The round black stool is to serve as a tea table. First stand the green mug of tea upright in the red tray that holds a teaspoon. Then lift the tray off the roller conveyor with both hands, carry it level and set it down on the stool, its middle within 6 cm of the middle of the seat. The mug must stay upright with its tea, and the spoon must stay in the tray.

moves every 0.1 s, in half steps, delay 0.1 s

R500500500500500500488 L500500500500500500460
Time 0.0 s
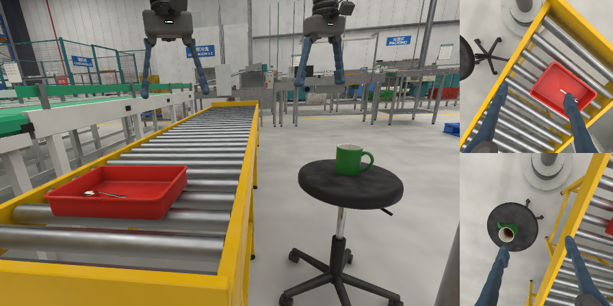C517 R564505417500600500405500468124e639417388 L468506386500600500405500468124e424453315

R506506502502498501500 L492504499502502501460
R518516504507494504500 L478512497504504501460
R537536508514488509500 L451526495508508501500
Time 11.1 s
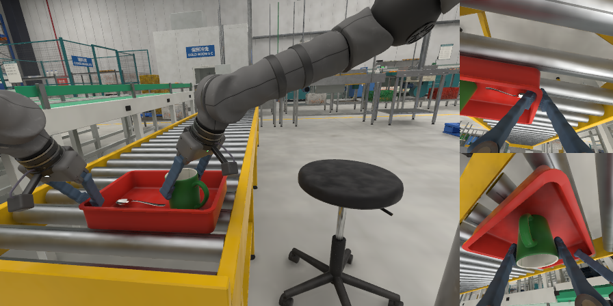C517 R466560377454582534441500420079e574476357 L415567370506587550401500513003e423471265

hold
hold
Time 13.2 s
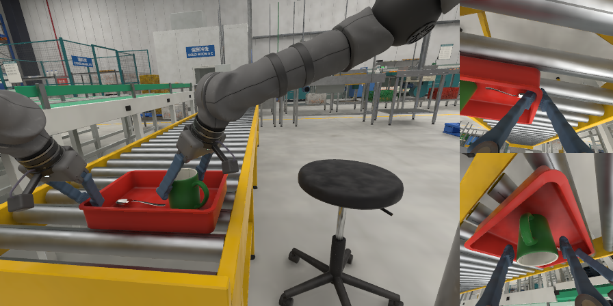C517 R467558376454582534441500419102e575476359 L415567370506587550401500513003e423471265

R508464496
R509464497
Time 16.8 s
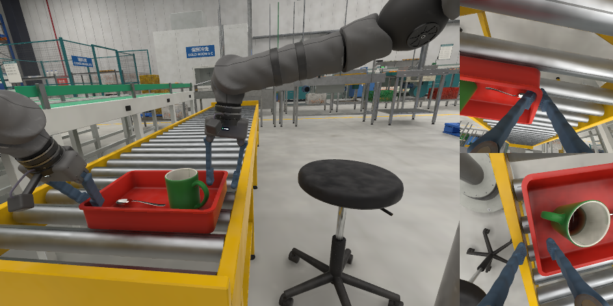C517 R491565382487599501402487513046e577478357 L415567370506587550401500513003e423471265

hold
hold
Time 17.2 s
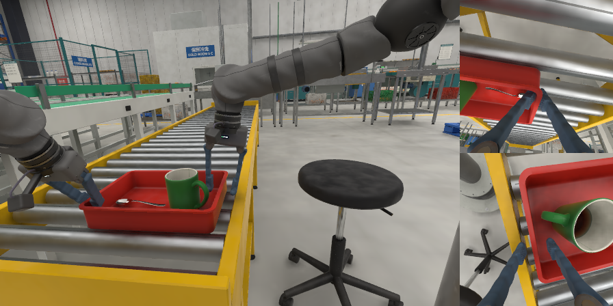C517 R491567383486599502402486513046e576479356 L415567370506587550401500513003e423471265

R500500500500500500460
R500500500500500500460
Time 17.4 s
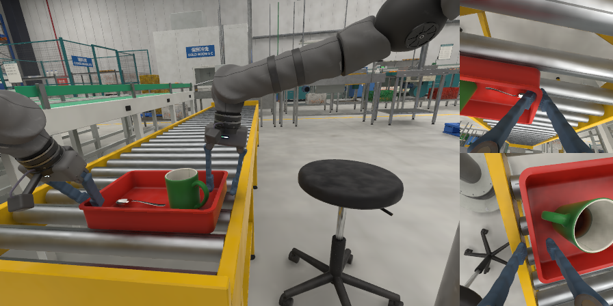C517 R491567383486599501402486513022e576479356 L415567370506587550401500513003e423471265

R500500500500500500477
hold
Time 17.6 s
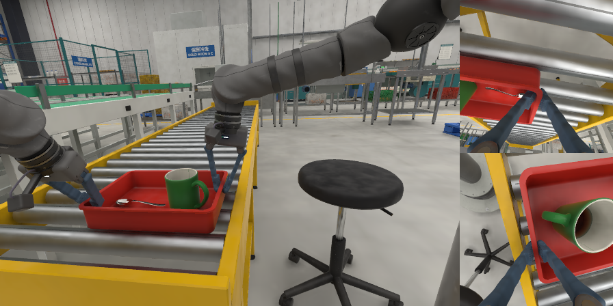C517 R491567383486599502402486512003e576479356 L415567370506587550401500513003e423471265

R500498500 L501498498
R500492500 L501492498
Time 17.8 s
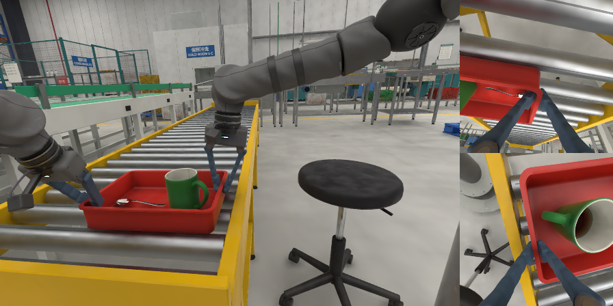C517 R491567383486599502402486512003e576479356 L415567370506587550401500513003e423471265

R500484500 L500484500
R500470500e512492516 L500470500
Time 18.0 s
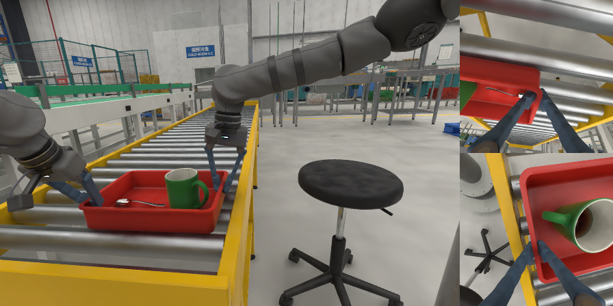C517 R491567382486599501402486512003e576479356 L415566370506587550401500513003e422471264

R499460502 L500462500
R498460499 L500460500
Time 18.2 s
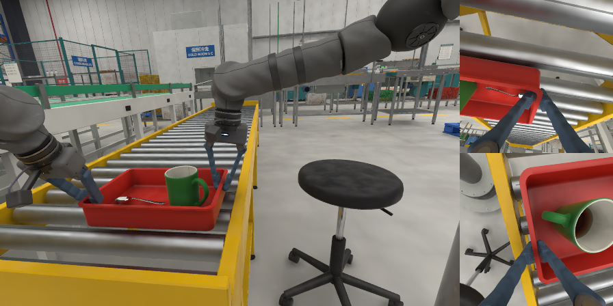C517 R491564383486599502402486513004e577478358 L415564370506587550401500513003e421469264

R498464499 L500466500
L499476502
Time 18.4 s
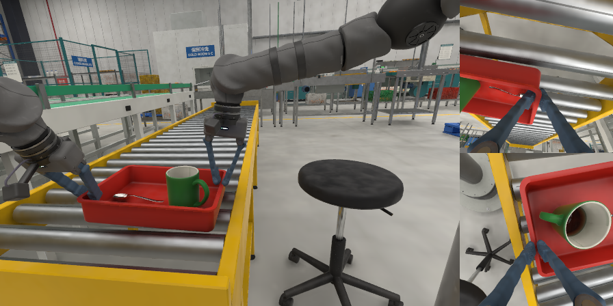C517 R491561382486599502402486512005e578477359 L415561370506587549401499513003e420468263

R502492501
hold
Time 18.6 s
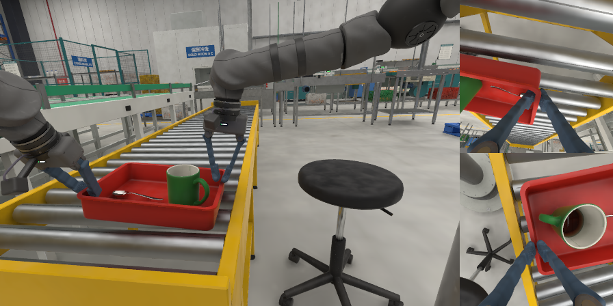C517 R491560382486599502402486513004e579477359 L415560370506587549401499513003e419467263

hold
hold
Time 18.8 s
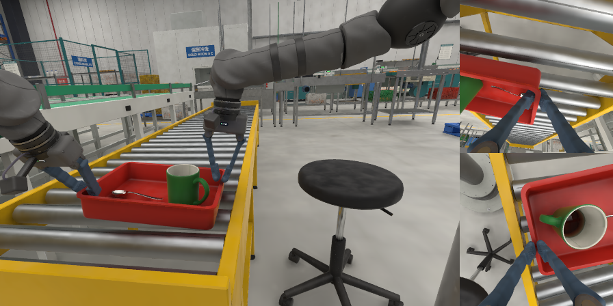C517 R491560383486599501402486513004e579477359 L415560370506587549401499513003e419467263

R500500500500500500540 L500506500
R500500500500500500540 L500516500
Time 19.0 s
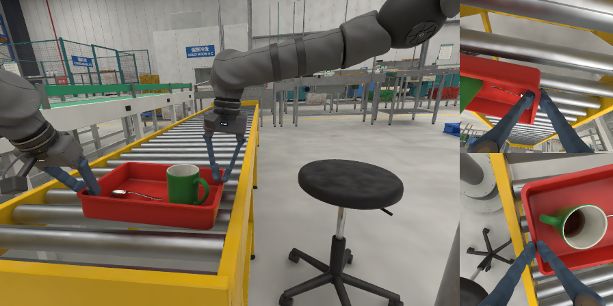C517 R491560383486599501402486513004e579477359 L415560370506587549401499513003e419467263

R500500500500500500540 L500528500
R500500500500500500540 L502534501
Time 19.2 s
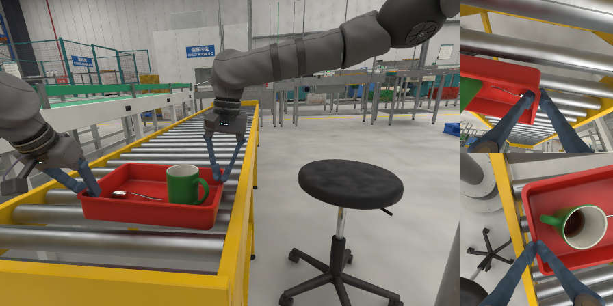C517 R491560383486599501402486513020e579477359 L415562370506587549401500513003e420468263

R500500500500500500526 L503532499
L503526499
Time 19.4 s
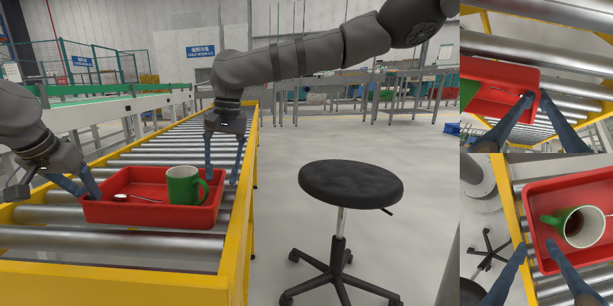C517 R491560383486599501402486513040e579477359 L415564370507587549401501512003e421470264

L501516498
hold
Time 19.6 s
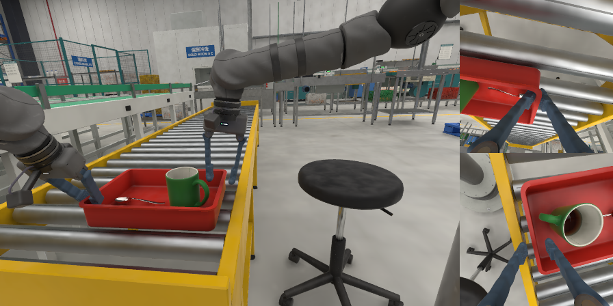C517 R491560383486599501402486513046e579477359 L415566370507587549401500512003e422471265

hold
hold
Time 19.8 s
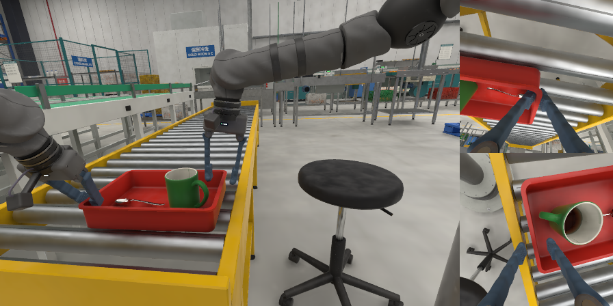C517 R491560383486599501402486513046e579477359 L415567370507587549401500512003e422471265

hold
hold
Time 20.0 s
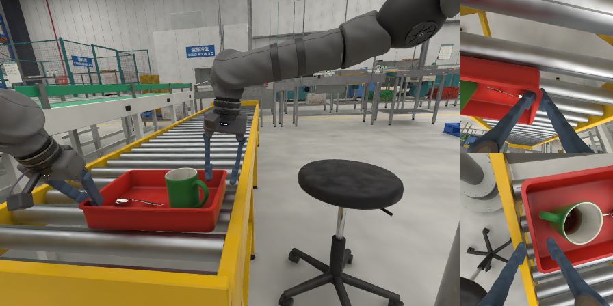C517 R491560383486599501402486513046e579477359 L415567370506587549401500512003e422471265

R500516500
R499532502
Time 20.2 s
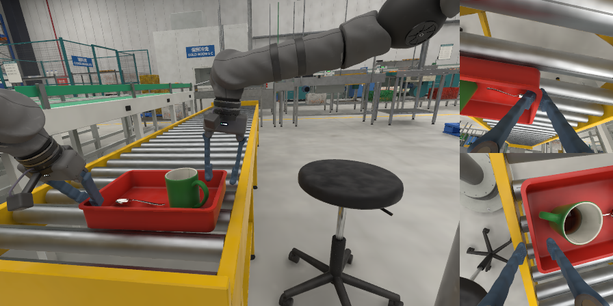C517 R491560383486599501402486513046e578477359 L415567370506587549401500512003e422471265

R499544502
R501542503
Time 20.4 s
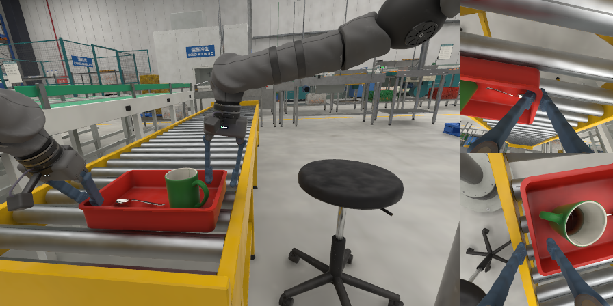C517 R491564383486599501402486513046e577478358 L415567370506587549401500512003e422471265

R500530500
hold
